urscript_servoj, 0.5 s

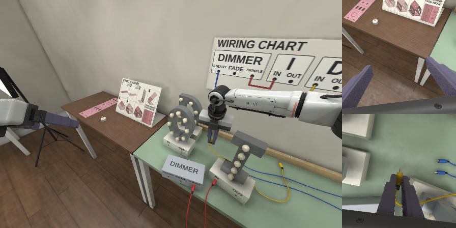R joints 98 24 -109 72 -86 78 74, 585 -184 146, 10 -10 -99, -45 -89 5, 12. L joints 22 79 11 134 -107 93 45, 441 380 349, 67 6 -74, 9 -100 0, 111. Torso joints 402. Base. Head 2 34. Camera 159 3 590, 83 3 -56, 3 -100 0
servoj([1.7186, 0.4248, -1.9071, 1.2589, -1.5014, 1.3593, 1.2854]) # right
rq_move(232) # right
servoj([0.3786, 1.3768, 0.1973, 2.3381, -1.8614, 1.6195, 0.7773]) # left
rq_move(34) # left
set_torso([0.402])
set_base([0.000, 0.000, 0.0000])
set_head([0.0342, 0.5947])

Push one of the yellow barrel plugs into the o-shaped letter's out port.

servoj([1.7102, 0.1535, -1.9207, 1.2972, -1.6119, 1.3510, 1.6981]) # right
rq_move(255) # right
servoj([0.3763, 1.3738, 0.2016, 2.3379, -1.8616, 1.6211, 0.7755]) # left
set_base([0.000, 0.000, 0.0002])
